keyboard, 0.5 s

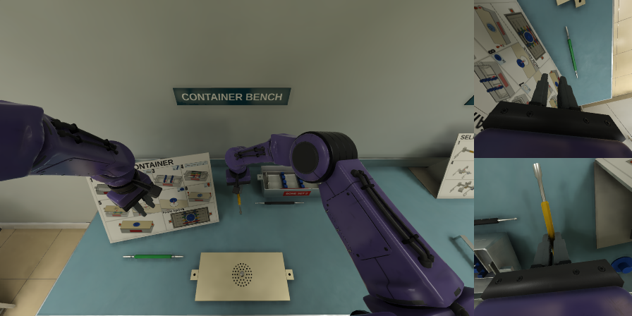R 4 657 440, 0 100 1, -99 0 -11, 10. L -281 494 267, 0 100 0, -49 0 -87, 22. Base. Camera 1537, 0 72 70, 100 0 0

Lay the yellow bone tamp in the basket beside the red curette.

R> d66 r28 s8 q20 x10
